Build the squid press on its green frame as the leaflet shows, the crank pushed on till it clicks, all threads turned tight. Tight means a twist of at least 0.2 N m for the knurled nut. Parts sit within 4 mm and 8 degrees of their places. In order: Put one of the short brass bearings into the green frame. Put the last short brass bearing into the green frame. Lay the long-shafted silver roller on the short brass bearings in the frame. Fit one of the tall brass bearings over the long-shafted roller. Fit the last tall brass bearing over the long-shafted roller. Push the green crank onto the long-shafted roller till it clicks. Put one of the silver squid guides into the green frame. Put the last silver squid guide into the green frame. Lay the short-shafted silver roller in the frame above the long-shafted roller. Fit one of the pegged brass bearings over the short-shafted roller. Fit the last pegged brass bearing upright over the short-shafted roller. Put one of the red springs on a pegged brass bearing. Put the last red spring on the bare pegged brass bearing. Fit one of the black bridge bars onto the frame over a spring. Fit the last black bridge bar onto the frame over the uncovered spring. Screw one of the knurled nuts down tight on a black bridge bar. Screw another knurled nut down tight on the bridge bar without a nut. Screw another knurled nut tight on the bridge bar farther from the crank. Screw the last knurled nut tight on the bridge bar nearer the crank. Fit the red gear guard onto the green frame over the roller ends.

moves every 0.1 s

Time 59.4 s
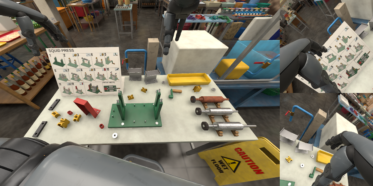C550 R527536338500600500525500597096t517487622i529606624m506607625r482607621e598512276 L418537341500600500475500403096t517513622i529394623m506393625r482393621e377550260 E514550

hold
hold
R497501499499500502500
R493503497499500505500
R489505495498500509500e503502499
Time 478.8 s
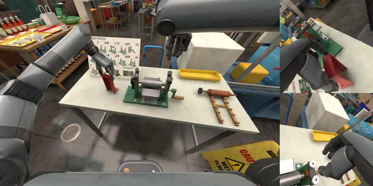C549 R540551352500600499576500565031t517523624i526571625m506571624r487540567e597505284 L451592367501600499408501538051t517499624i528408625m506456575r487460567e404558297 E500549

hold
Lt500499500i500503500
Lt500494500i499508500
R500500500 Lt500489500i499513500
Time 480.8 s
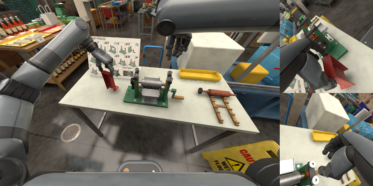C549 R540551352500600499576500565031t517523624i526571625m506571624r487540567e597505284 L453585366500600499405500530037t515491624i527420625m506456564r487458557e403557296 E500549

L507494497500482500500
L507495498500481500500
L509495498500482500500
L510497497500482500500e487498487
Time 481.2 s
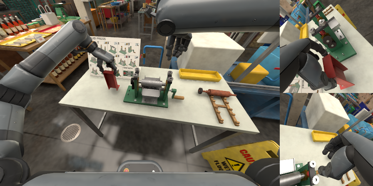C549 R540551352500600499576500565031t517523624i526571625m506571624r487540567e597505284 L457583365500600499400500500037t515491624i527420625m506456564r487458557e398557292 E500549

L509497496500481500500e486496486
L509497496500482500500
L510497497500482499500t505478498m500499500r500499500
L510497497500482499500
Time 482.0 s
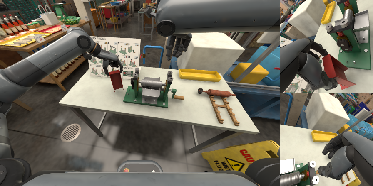C549 R540551352501600499576500565031t517523624i526571625m506571624r487540567e597505284 L465581363501600499415500447038t517492624i527420625m506455564r486457557e390555284 E500549

L510497497501482500500
L510497497500482500500
L510497497500482500500
L510496497500481500500
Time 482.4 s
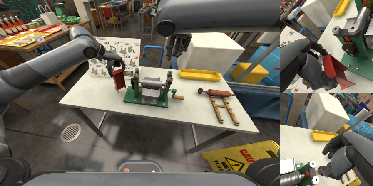C549 R540551352501600499576500565031t517523624i526571625m506571624r487540567e597505284 L469580361500600500433500426038t517492624i527420625m506455564r486457557e389553283 E500549

L510497496500481500500
L510497497500482500500e502496503
L510497497500482500500
L510497497500482500500
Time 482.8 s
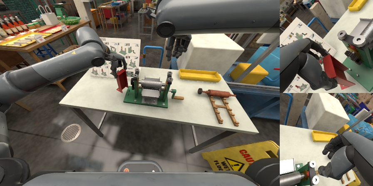C549 R540552352501600499576500565031t517523624i526571625m506571624r487540567e597505284 L473580360501600500455500411038t517492624i527420625m506455564r486457557e391553285 E500549

L510497497500481500500
L509497497500481500500
L509497497500482500500
L508499497500482501500
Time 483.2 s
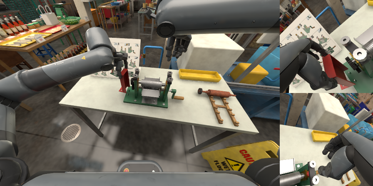C549 R540552352501600499576500565031t517523624i526571625m506571624r487540567e597505284 L477579359501600500478500402038t517492624i527420625m506455564r486457557e395553289 E500549

L507500498500484501500
L506505498500489500500
L505510498500494500500
L503509498
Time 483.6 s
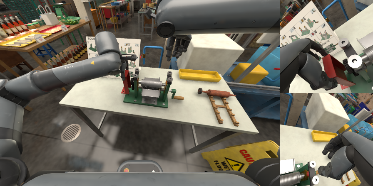C549 R540552352501600499576500565031t517523624i526571625m506571624r487540567e597505284 L480582358500600500496500400038t517492624i527420625m506455564r486457557e399555293 E500549

Lt502478498
L500500500
hold
L501499500
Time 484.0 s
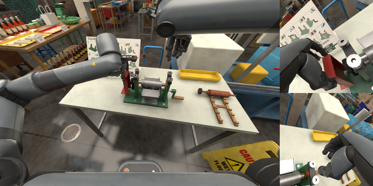C549 R540552352501600499576500565031t517523624i526571625m506571624r487540567e597505284 L480582358500600500496500400038t516492624i527420625m506455564r486457557e399555293 E500549

L507499499500499500500
L515499498
L518499498500499501500
L518499499
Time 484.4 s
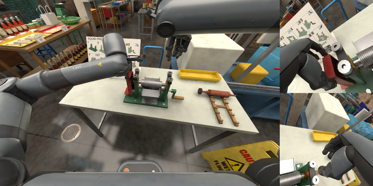C549 R540552352501600499576500565031t517523624i526571625m506571624r487540567e597505284 L486582358499600500498500400038t516491624i527420625m506455564r486457557e403556296 E500549

L512501499
L504503499
L500505500501500500500
L499506500
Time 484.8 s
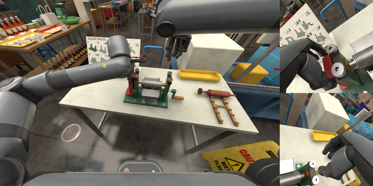C549 R540552352501600499576500565031t517523624i526571625m506571624r487540567e597505284 L488584358499600501498501400038t516491624i527420625m506455564r486457557e405556298 E500549

L500508499500500500500e498500499
L500508500
L500508500
L500508500
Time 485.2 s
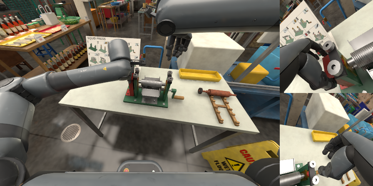C549 R540551352500600499576500565031t517523624i526571625m506571624r487540567e597505284 L488587358499600501498501400038t516491624i527420625m506455564r486457557e404556298 E500549

L500506499
Lt505478498
hold
hold
